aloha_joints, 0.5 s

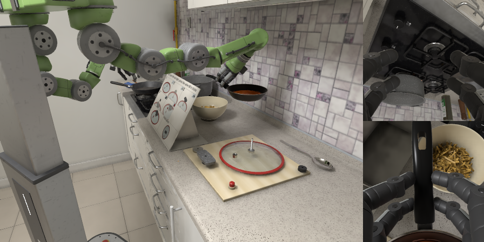R joints 27 63 17 24 152 158 101, 649 -327 1149, 3 63 -77, 100 -4 1, 14, tips 18 -15 144, 18 15 145, -18 17 146, -18 -16 146. L joints 0 -10 65 87 121 147 30, 552 198 1134, 48 0 -88, 0 100 0, 60, tips 18 38 146, 18 -37 146, -18 -37 146, -18 38 146. Torso joints 787. Base. Camera -369 -843 1429, 73 55 -39, 59 -81 -3
[0.008, -0.181, 1.133, 1.515, 2.111, 2.568, 0.528, 0.47, 0.018, 0.038, 0.146, 0.018, -0.037, 0.146, -0.018, -0.037, 0.146, -0.018, 0.038, 0.146, 0.475, 1.104, 0.304, 0.413, 2.647, 2.752, 1.764, 0.11, 0.018, -0.015, 0.144, 0.018, 0.015, 0.145, -0.018, 0.017, 0.146, -0.018, -0.016, 0.146, 0.787, 0.000, 0.000, 0.000]

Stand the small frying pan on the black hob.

[0.007, -0.185, 1.136, 1.518, 2.109, 2.570, 0.528, 0.48, 0.018, 0.038, 0.146, 0.018, -0.038, 0.146, -0.018, -0.038, 0.146, -0.018, 0.038, 0.146, 0.473, 1.096, 0.323, 0.411, 2.630, 2.759, 1.759, 0.00, 0.018, 0.023, 0.119, 0.018, -0.039, 0.098, -0.018, -0.038, 0.096, -0.018, 0.038, 0.099, 0.787, 0.073, 0.133, 0.076]
